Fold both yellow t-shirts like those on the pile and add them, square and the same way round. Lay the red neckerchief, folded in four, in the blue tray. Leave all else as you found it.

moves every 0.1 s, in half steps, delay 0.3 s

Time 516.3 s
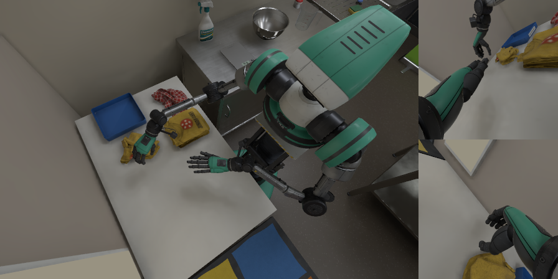C564 R438744341487598483443478421047t515516624i521577625m504578625r488578622l473580609e518717424 L511745333458591503590543494031t555396574i527357597m504345600r482356598l461380589e627727289

R472498503496530504500 L517480479500492500500
R472498505496530504500 L517480479500492500500
R472498503496532504500 L517480479500492498500
R472500503498532504500 L517480477500492498500e512490486
R474500503498530504500 L517482479500494500500
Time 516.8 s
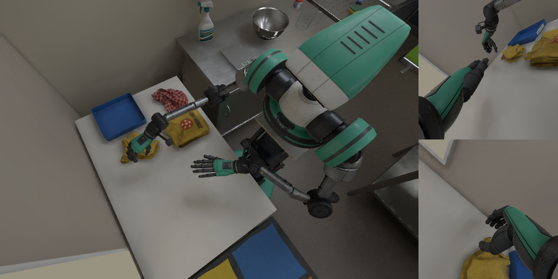C564 R430744342480597485423475441047t515516624i521577625m504578625r488578622l473580609e519719419 L516740327457590500590543500031t555396574i527357597m504345600r482356598l460379588e632726287

R476498503498528502500 L515482481498494500500
R478498503498526502500 L513486484500494500500
R482498503498520502500 L510488488500496500500
R488500502498512502500 L508492492500498500500
R494498500500506502500
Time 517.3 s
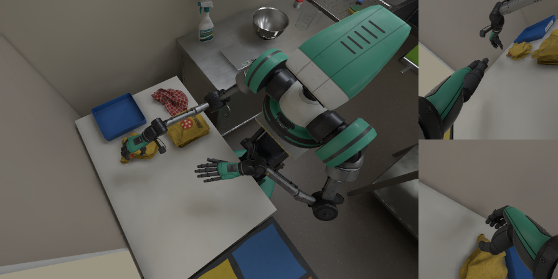C564 R423744343474596489411472464047t515516624i521577625m504578625r488578622l473580609e520720411 L520735322458591498590542505031t555396574i527357597m504345600r482356598l460379588e636725284

hold
hold
L500498500l500501501
Ll500498497
hold
